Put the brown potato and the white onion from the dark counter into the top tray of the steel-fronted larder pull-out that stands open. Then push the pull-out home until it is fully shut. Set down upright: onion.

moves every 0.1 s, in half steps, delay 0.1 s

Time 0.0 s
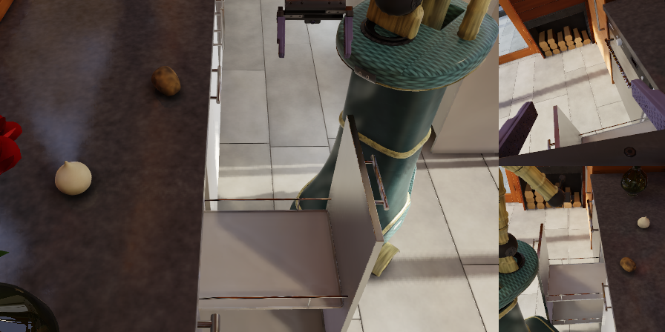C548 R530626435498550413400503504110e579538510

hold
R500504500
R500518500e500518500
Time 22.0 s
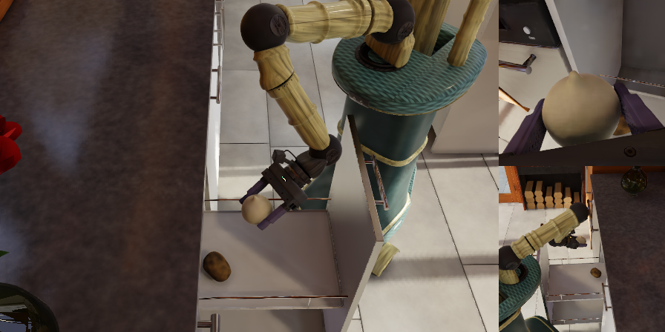C548 R502728415426549455448500585073e508634464

R504610502e485616504
R504610502501496498500e492616512
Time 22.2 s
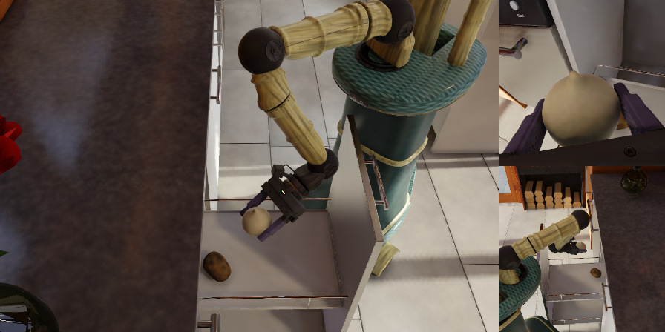C548 R502740415426549454447500585073e507646462

R504610502e503604504
R502610501500498500500e516598494
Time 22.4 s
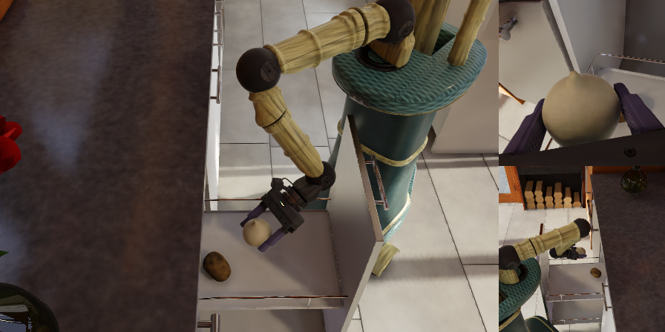C548 R502752415427550453446500584073e506659463

R502608501500498500500e521598499
R502604501e514604522
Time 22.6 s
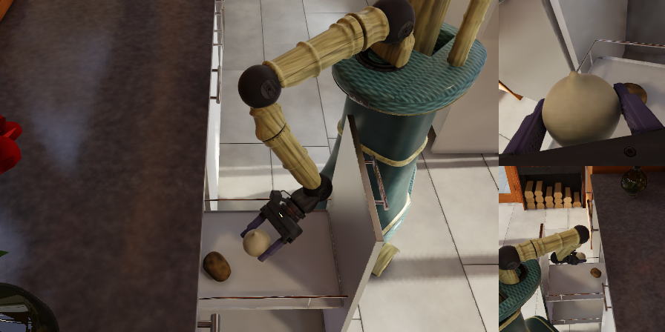C548 R502764415427550453445500584073e508670463

R502592501e515592525
R502568501
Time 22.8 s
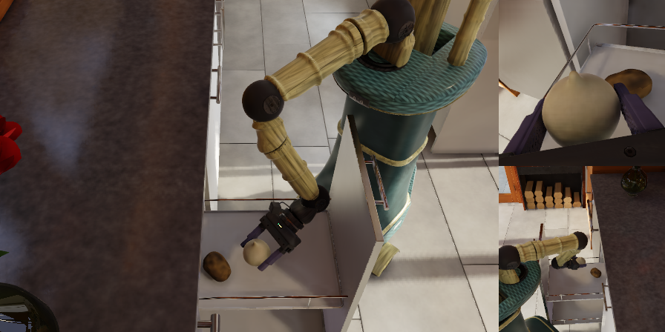C548 R503776415428550452445500583073e510681464

R502542501
R501520503
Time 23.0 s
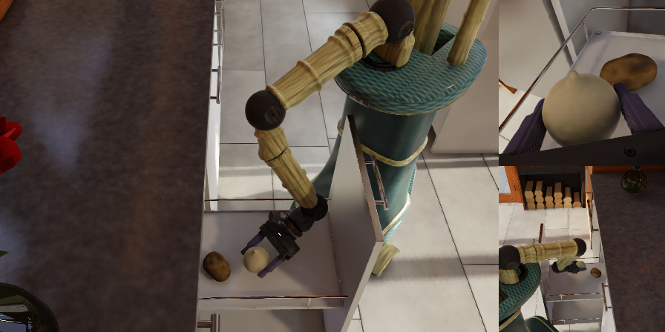C548 R503784415428550452445500583073e512688466

hold
hold
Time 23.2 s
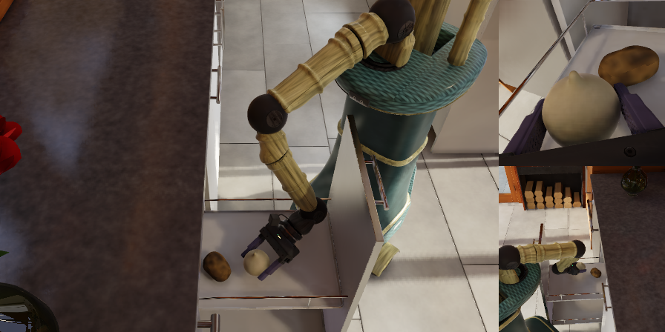C548 R503787415428550452445500583073e512691466

hold
hold
R500514500
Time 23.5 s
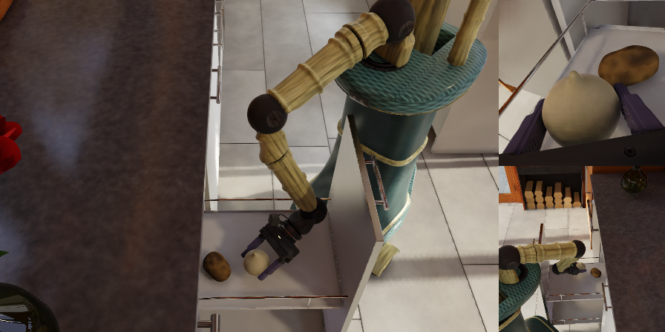C548 R503787415428550452445500583073e512691466

R500532500
R502542501
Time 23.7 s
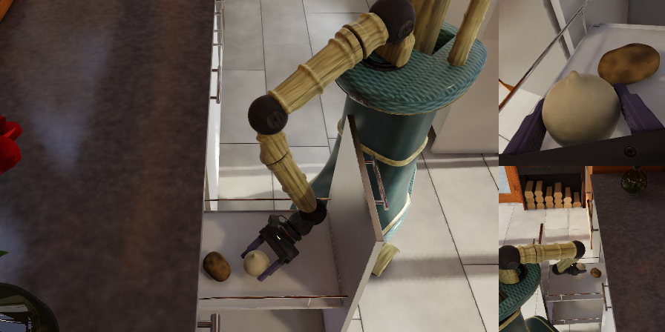C548 R503789415428550452445500583073e513692466

R500542500
R500534500
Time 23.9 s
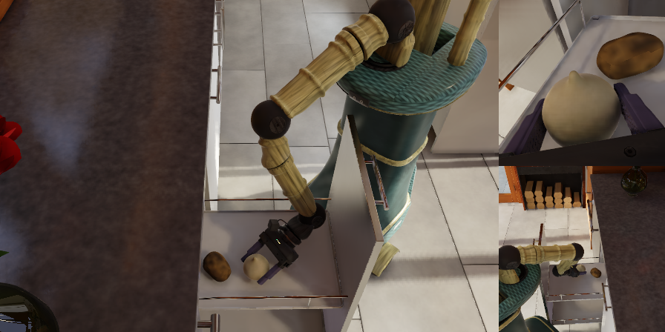C548 R503794415428550452445500583073e515696467

R502524501
hold
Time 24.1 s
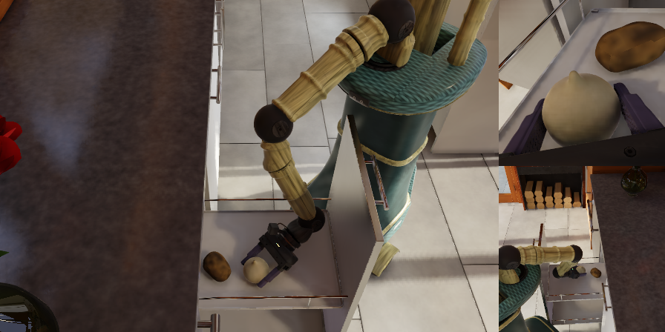C548 R503797415428550452445500583073e517699467

hold
R500498500
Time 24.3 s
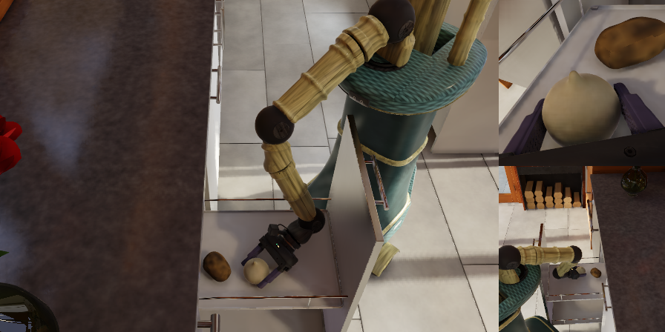C548 R503799415428550452445500583073e517700467

hold
R500500500500500500528
hold
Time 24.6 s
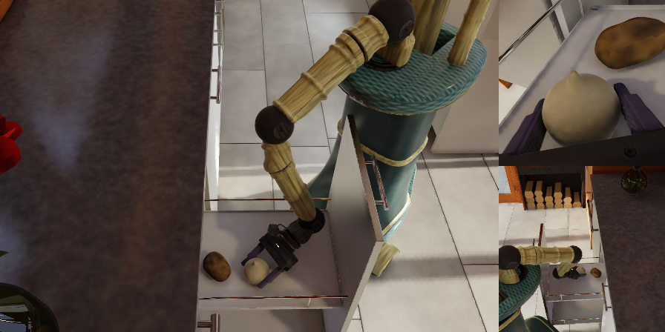C548 R503799415428550452445500583073e517700467

hold
hold
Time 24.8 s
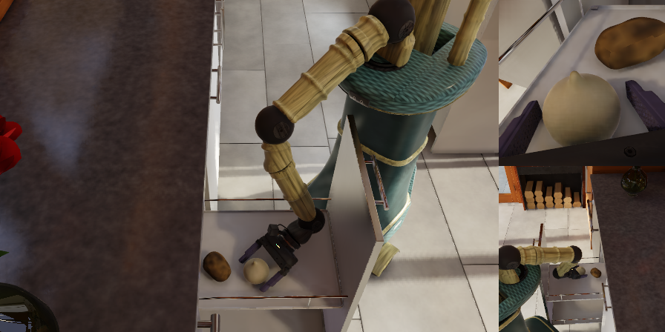C548 R503799415428550452445500583101e517700467

hold
hold
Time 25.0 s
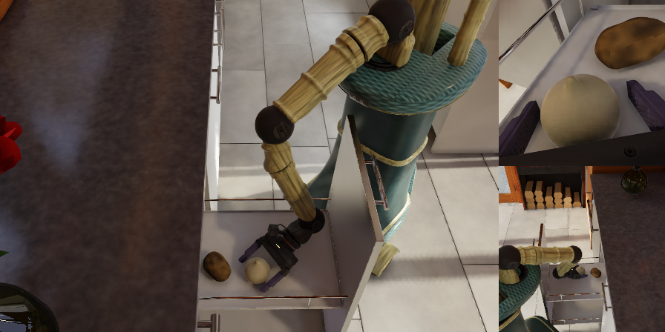C548 R503799415428550452445500583101e517700467

hold
hold
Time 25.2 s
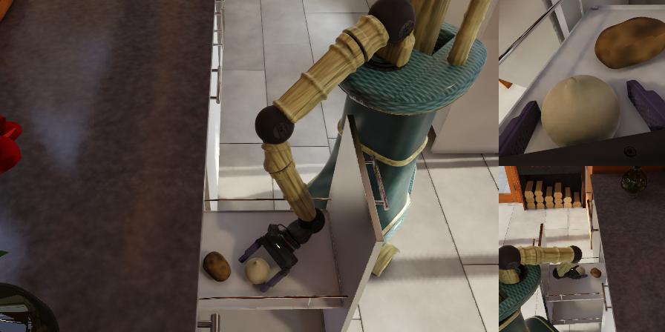C548 R503799415428550452445500583101e517700467

hold
hold
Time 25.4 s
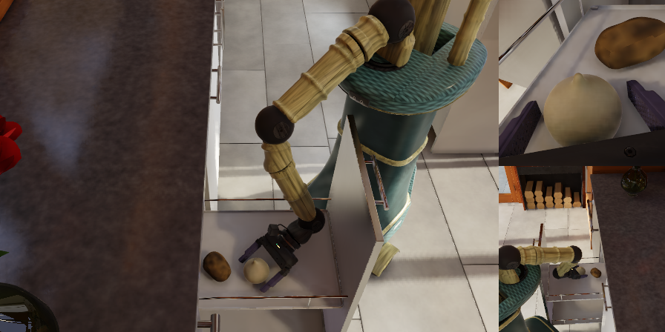C548 R503799415428550452445500583101e517700467

hold
hold
